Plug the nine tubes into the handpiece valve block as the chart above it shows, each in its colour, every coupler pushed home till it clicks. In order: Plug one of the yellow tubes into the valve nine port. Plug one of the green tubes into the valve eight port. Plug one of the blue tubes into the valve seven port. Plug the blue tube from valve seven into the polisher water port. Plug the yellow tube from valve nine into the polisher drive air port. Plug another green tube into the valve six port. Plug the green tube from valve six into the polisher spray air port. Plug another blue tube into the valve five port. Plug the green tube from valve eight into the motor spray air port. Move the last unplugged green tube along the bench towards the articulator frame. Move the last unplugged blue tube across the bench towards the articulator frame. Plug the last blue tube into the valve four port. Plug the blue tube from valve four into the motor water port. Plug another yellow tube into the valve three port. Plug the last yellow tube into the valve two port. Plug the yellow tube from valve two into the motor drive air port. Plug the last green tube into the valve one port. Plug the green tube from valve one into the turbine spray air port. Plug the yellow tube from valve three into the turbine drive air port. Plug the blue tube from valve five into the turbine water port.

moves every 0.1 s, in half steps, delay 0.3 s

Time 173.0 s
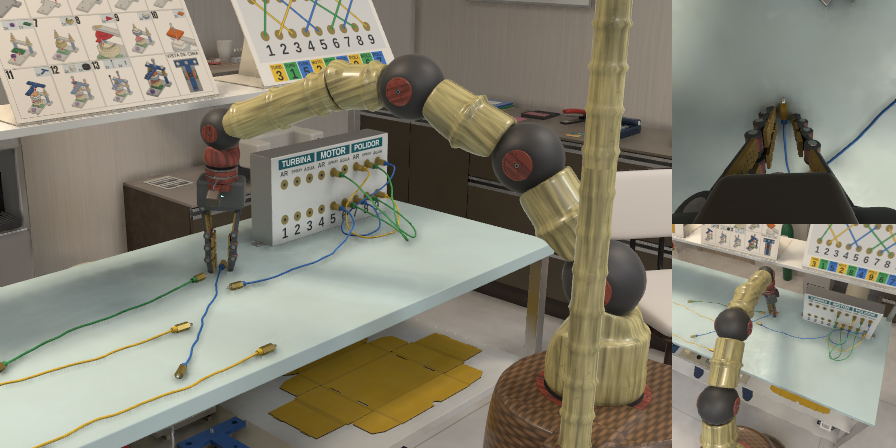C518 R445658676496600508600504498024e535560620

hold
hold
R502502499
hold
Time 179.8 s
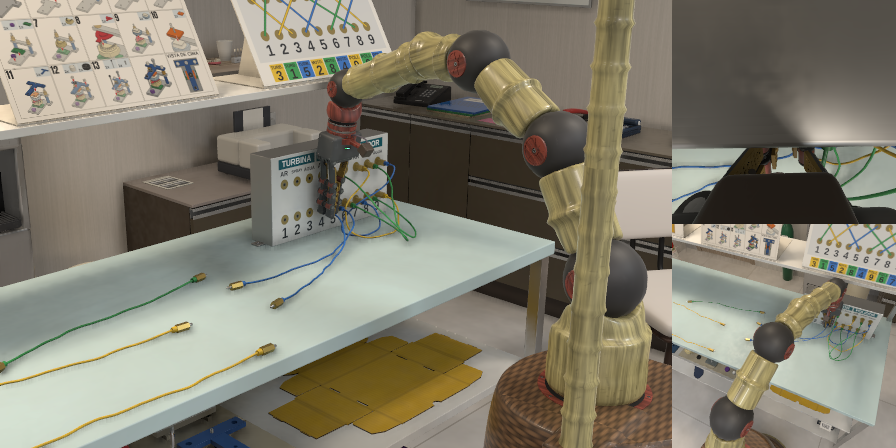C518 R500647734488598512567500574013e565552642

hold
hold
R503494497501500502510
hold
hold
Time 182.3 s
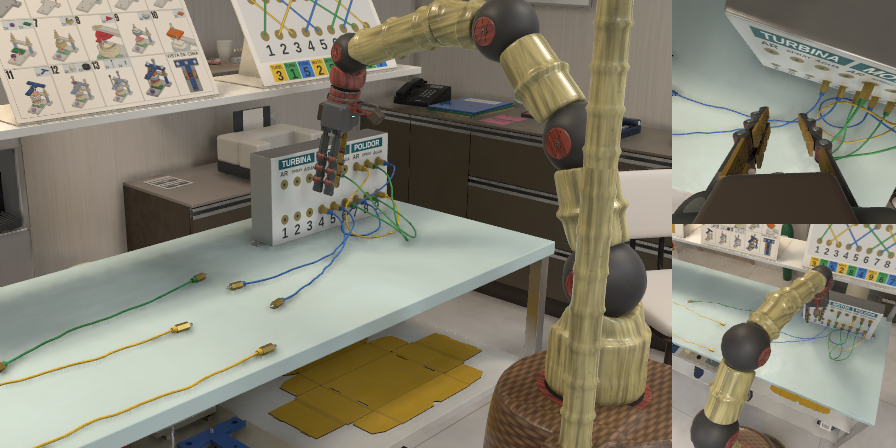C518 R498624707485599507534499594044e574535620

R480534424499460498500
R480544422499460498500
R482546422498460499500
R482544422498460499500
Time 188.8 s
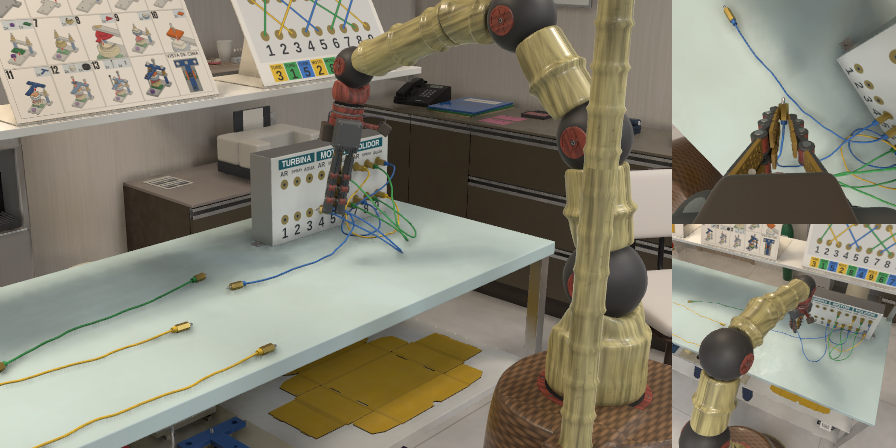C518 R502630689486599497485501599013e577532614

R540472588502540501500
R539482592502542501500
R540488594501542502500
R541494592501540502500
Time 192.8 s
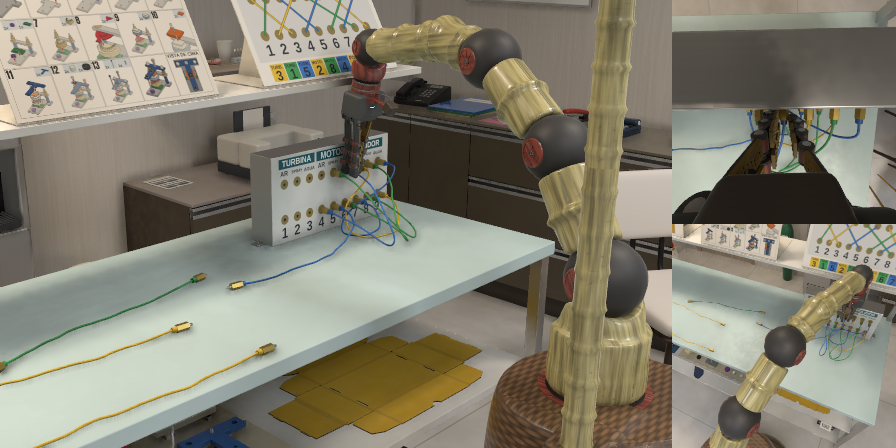C518 R513627748488599511567500574013e571552648

hold
hold
hold
hold
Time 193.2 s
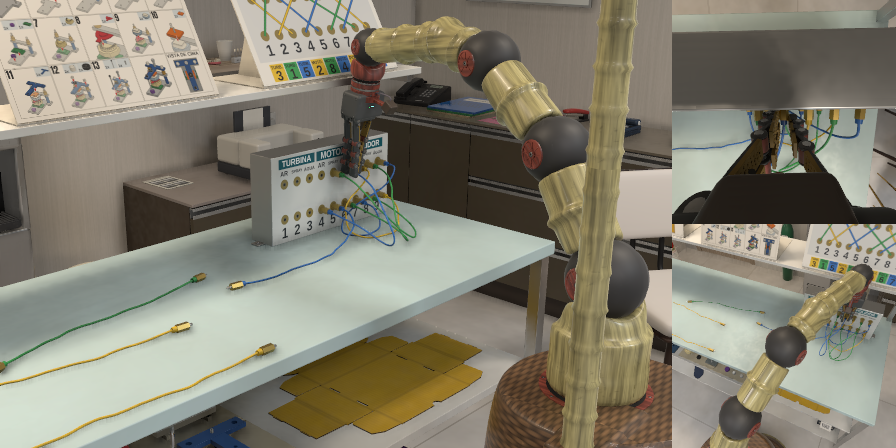C518 R513627748488599510567500574013e570554649

R498494501
R503494497
R504494495
R504494495
hold
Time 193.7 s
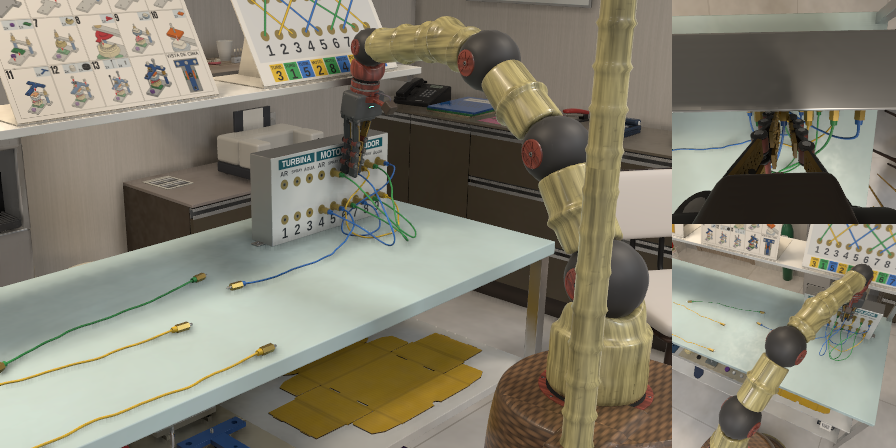C518 R513627748488599511567500574013e570553648

hold
hold
R502494494500500500510
hold
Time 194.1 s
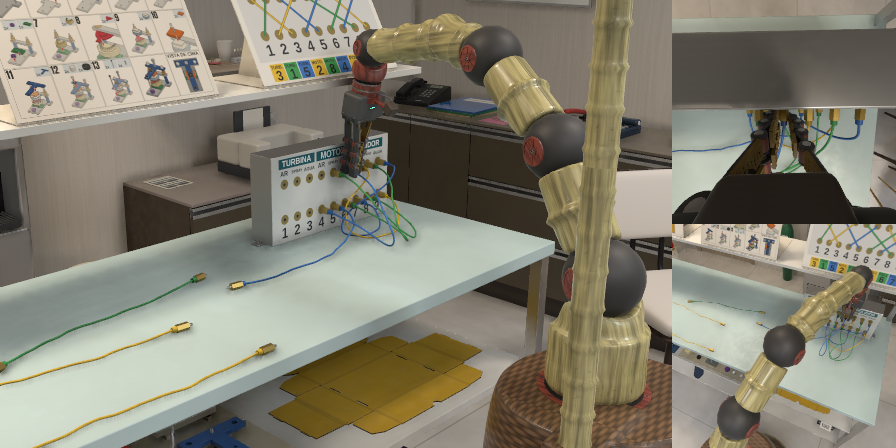C518 R513627748487598513567500574013e572551646

hold
hold
hold
hold
R501498498
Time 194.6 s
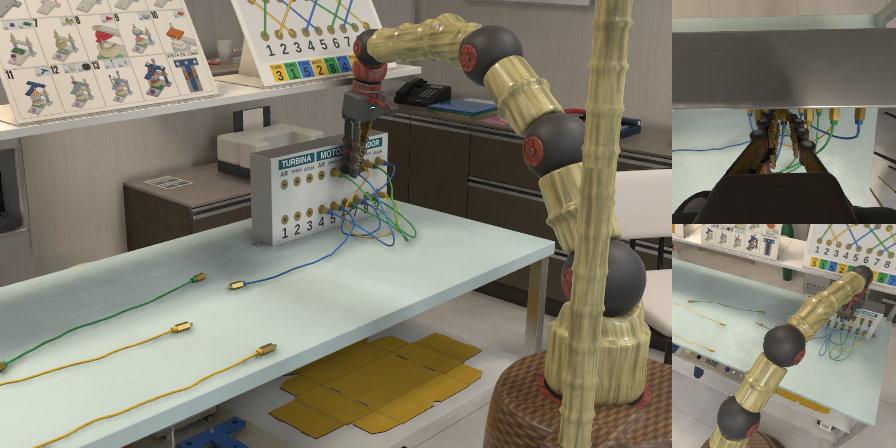C518 R513627748487598512567500574017e572550646

R506494493
R512488487
R519478476
R524468467500502500521
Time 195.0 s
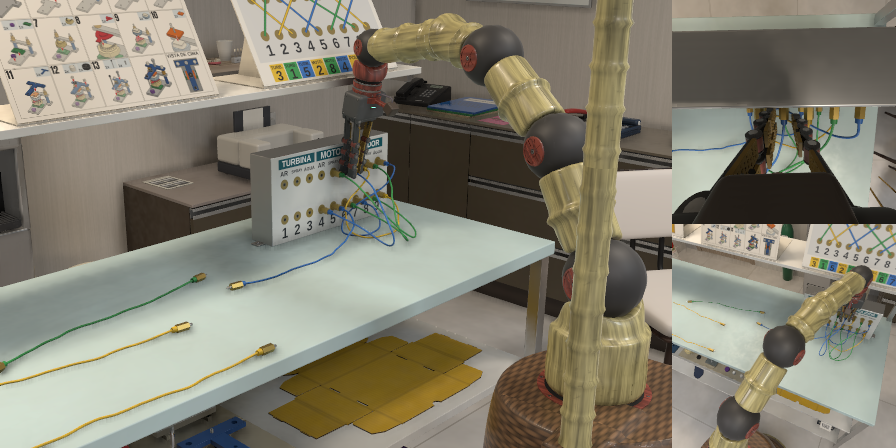C518 R513627748487598512567500574023e572550646

R520462450500506500500
R513462433500510500500
R495472413500516500500
R482484400499524498500
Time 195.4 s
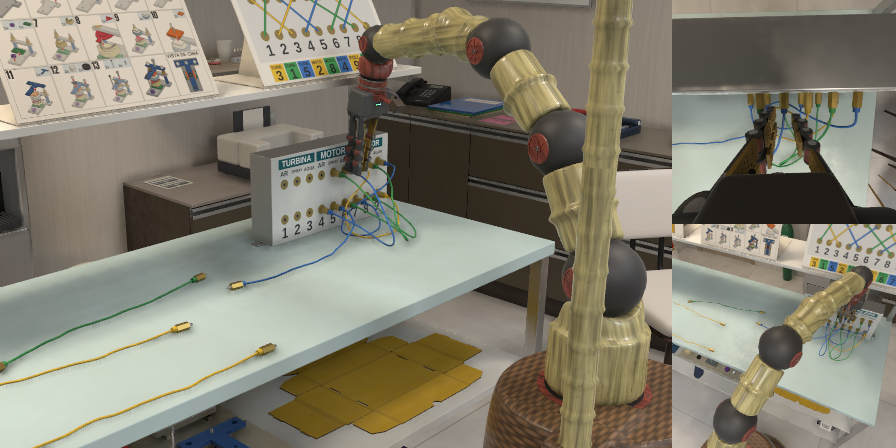C518 R517623743486598513568500573023e576544639

R472494391497528497500
R469500388496528499500
R469500389498528499500
R469500388496528499500
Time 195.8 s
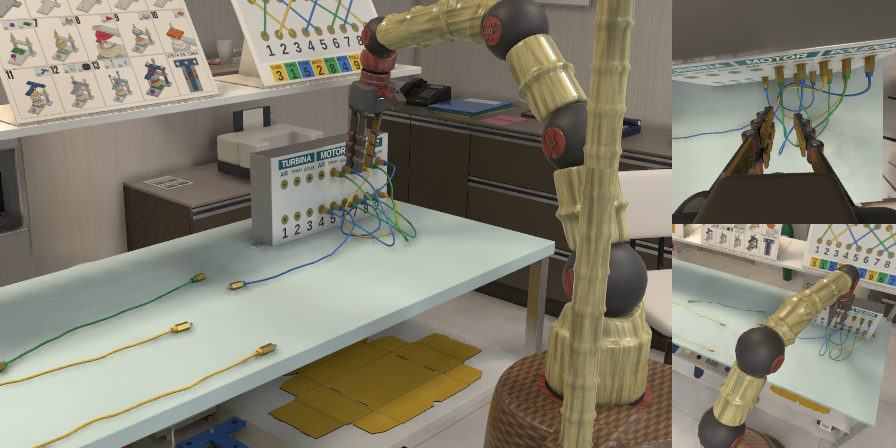C518 R515618725489598515577499563038e578535624

R469502389496528499500
R469508389496530499500
R468516391496530499500
R468520391496528501500
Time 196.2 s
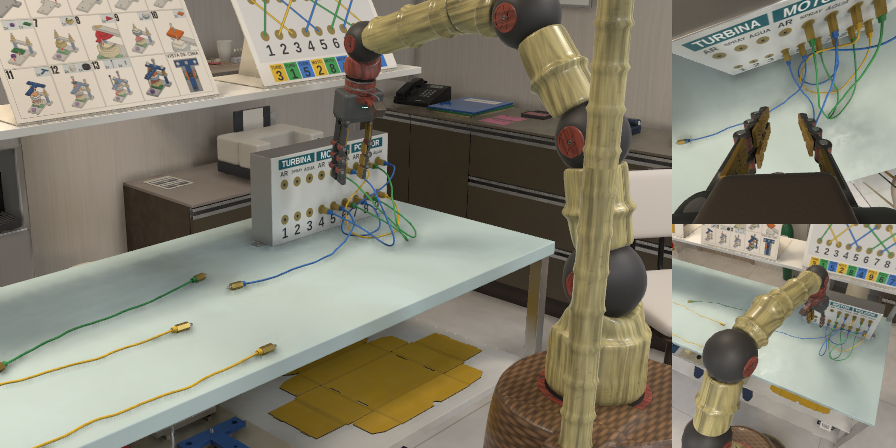C518 R509619702492598516589499546044e580529611

R470524392498528501500
R472526392498528501500
R471526394496528501500
R471528394496530501500
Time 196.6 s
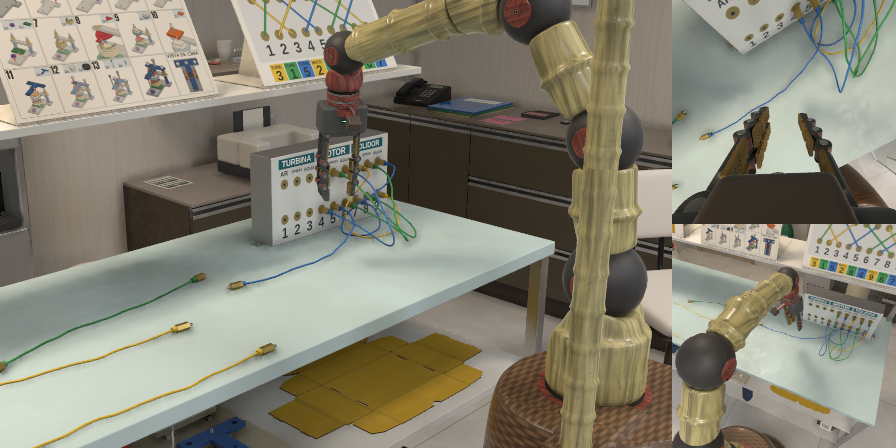C518 R503623682496599516596499529044e581527603

R471530394496530501500
R471528394496528501500
R471526394496528501500
R469528394496528501500
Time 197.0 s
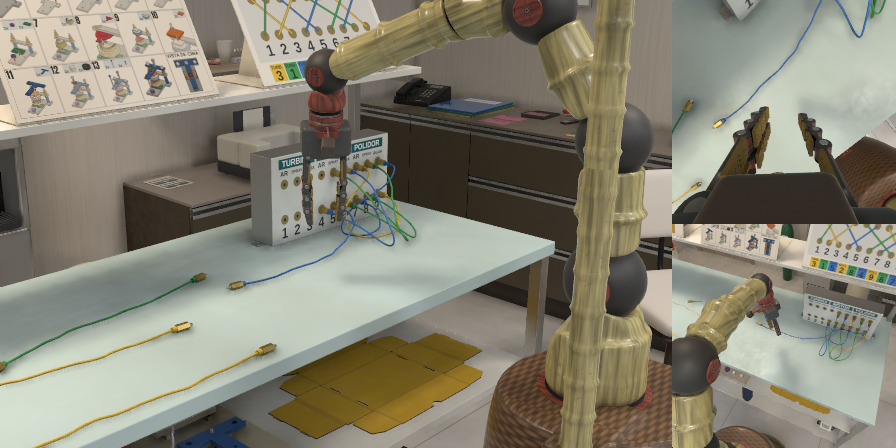C518 R495630658500599516600499506044e580527594

R469528394496530501500
R471526394496530501500
R472522392495528503500
R472520392495528503500
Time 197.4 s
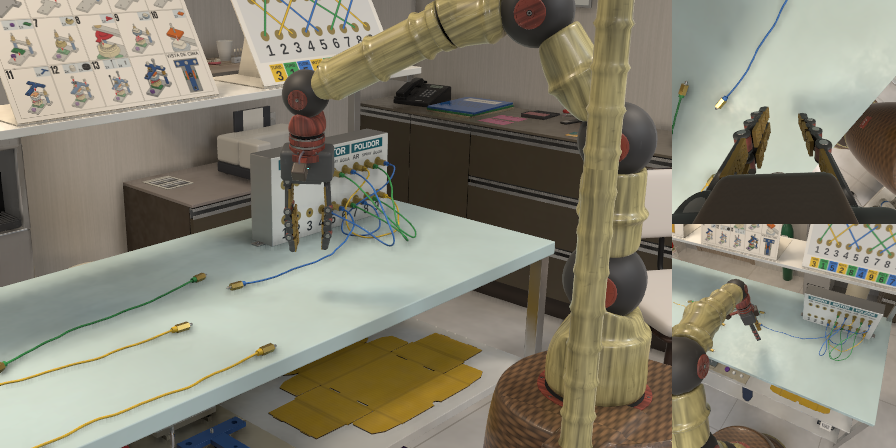C518 R489636636503599514599499486044e577527589

R470518392496530501500
R468518391496530501500
R469518389498528501500
R470518392497528503500
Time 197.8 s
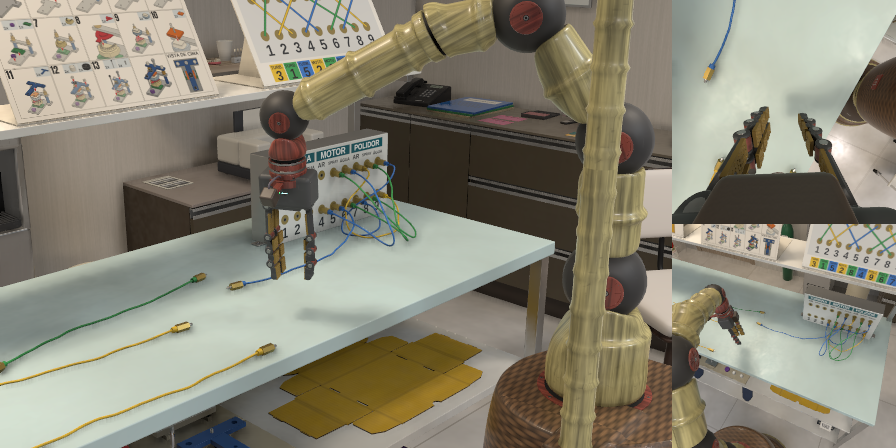C518 R482641614504599512594500466044e572529584

R471518396495528503500
R473520403495528503500
R478524421496528501500
R485526444498524501500
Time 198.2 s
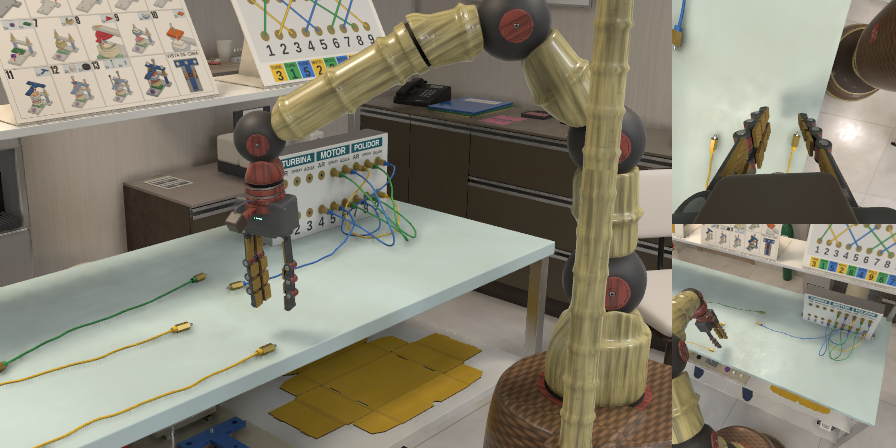C518 R475645591506599511585501447044e565531579

R492524471498518501500
R499516489497510503500
R502508499
R504500501498502501500
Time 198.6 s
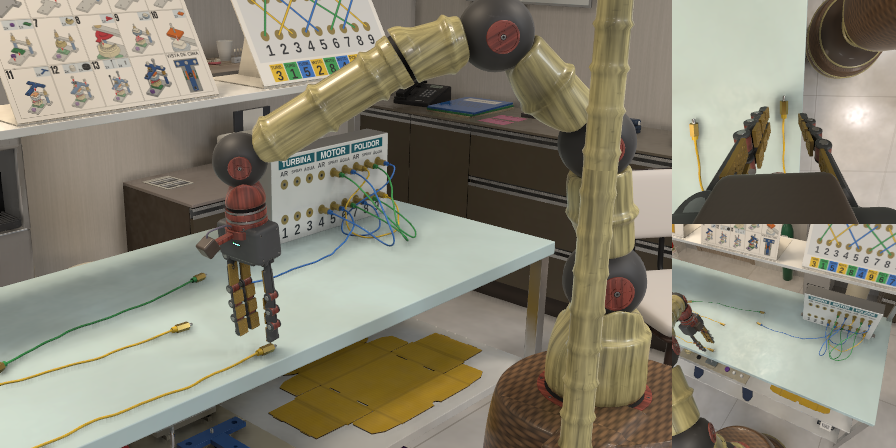C518 R471650577508599509575500434044e560534575

hold
R500496500500500500500
R502496501500500500480
R503500503
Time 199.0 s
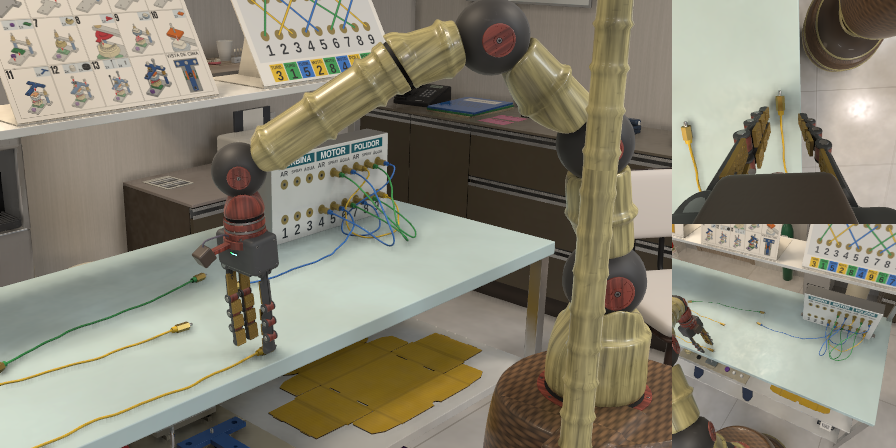C518 R471653576507600507571500430044e559535575

R506504508
R505510512
R504514514
R504518509
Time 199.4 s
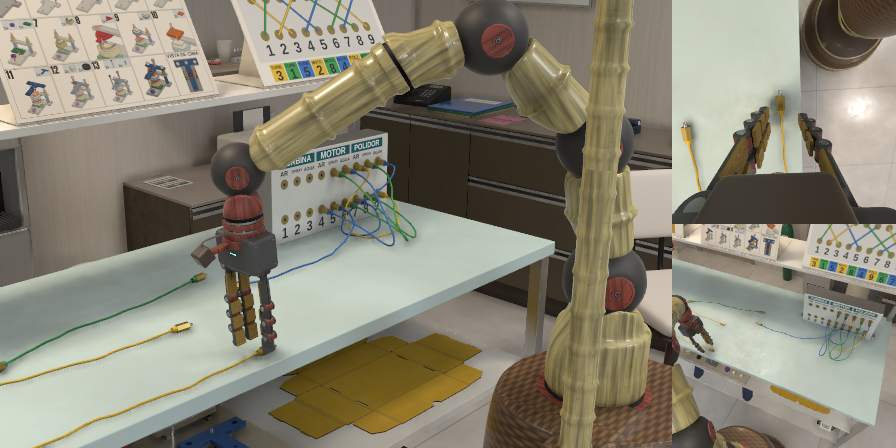C518 R471654576507600507571500430043e559535575

R505516504
R504512501
R502506501
R502504501
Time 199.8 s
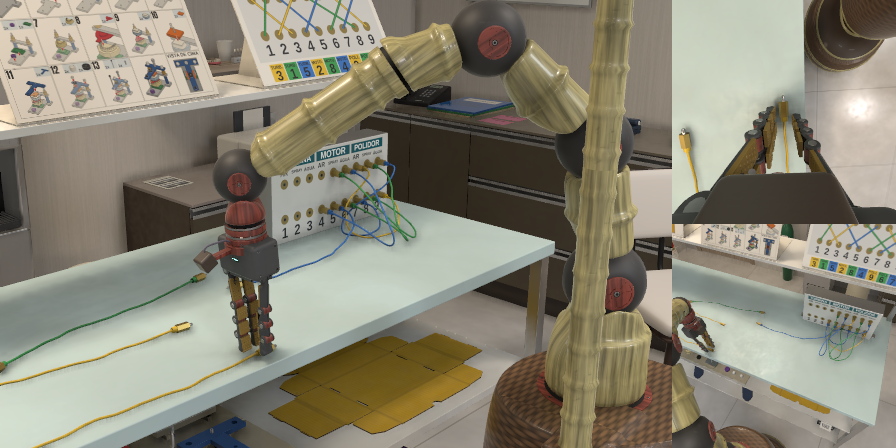C518 R471657578507600507571499430024e558536576

hold
hold
R502504499500500500476
hold
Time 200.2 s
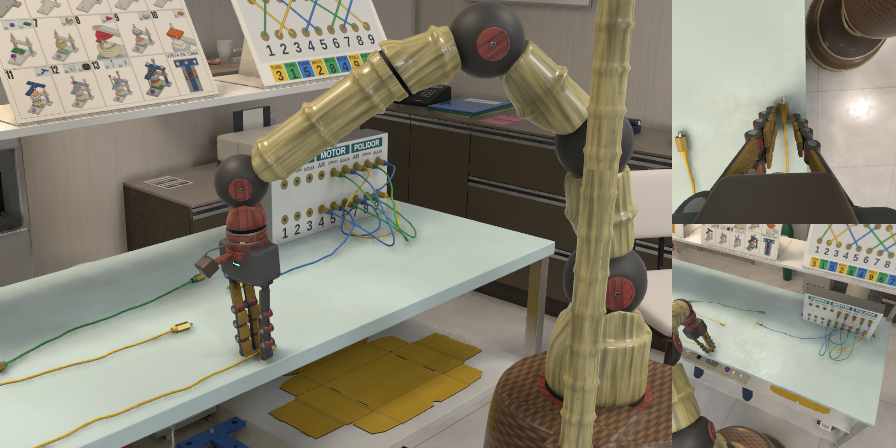C518 R471658578507600507571500430024e557536576

hold
hold
hold
hold
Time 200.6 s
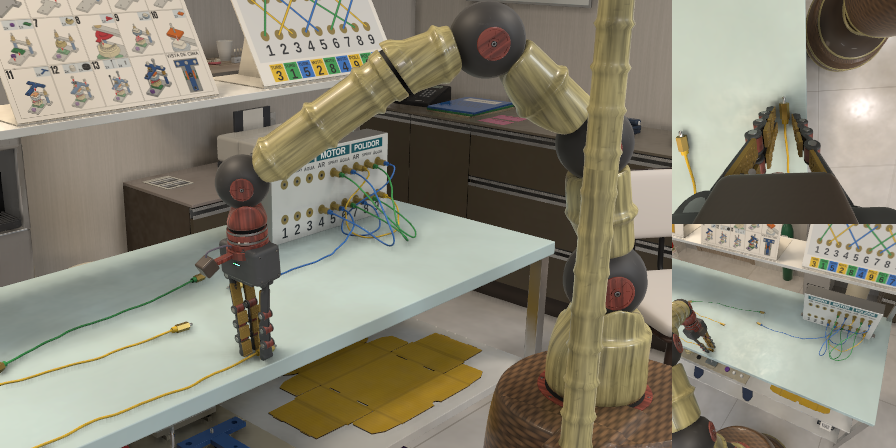C518 R471658578506600507571501430024e557536576

hold
R507502498
hold
hold
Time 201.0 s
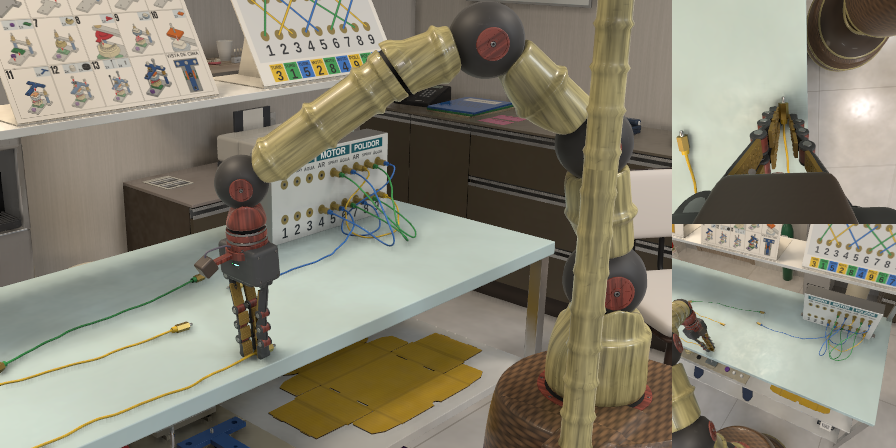C518 R471658578506600507571501430014e557536576

hold
hold
R502492499
R502482501501498498500
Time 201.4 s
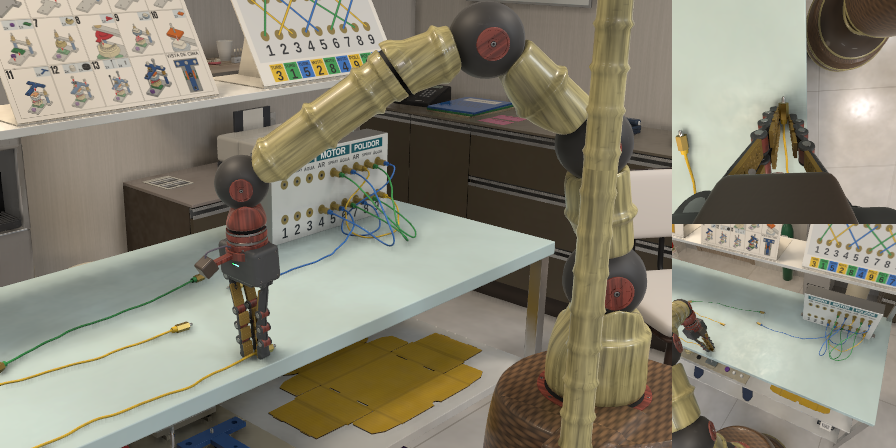C518 R471658578506600507571501430013e557536576

R503470511500496500500
R511464526500490500500
R525464553500484500500
R535468574502476499500
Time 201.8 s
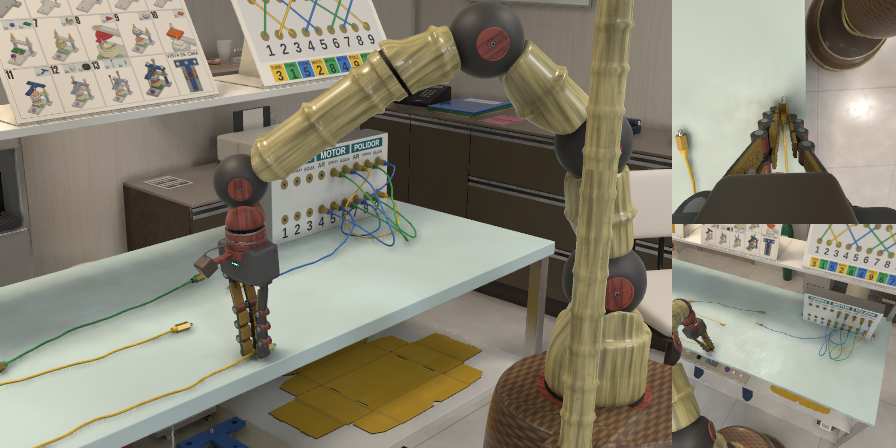C518 R471657578507599507572500430013e558536576

R543472593502472499500
R547474600502468499500
R548476605502466499500
R549476605504466499500
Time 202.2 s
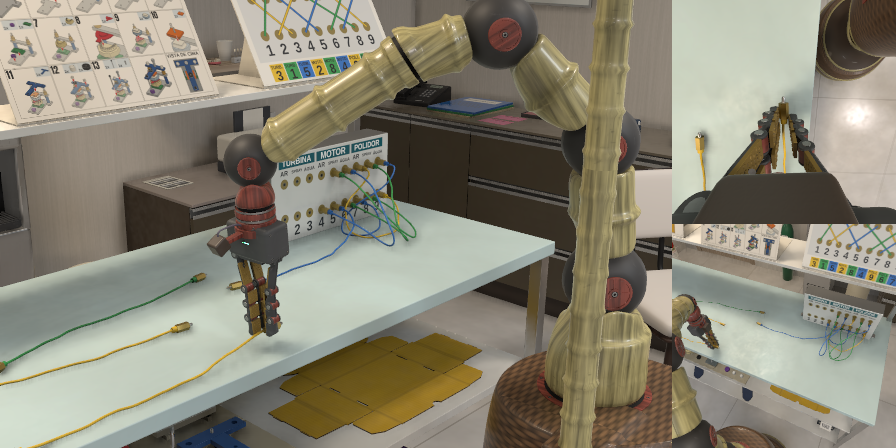C518 R476650590506599508580500441013e566532580

R547478607504466499500
R545478608504466499500
R540478609505466497500
R538478610505466497500
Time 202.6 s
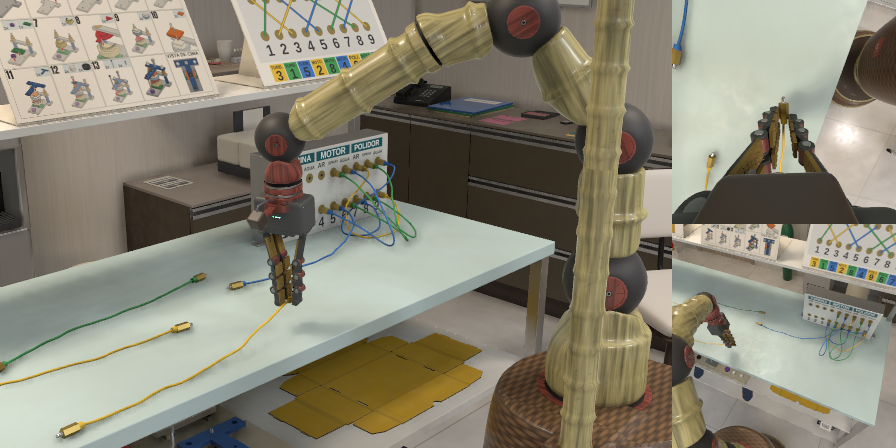C518 R484647609504599510591500458013e573529584

R533478611504466499500
R528478614504466499500
R528478614504466499500
R528478614504466499500
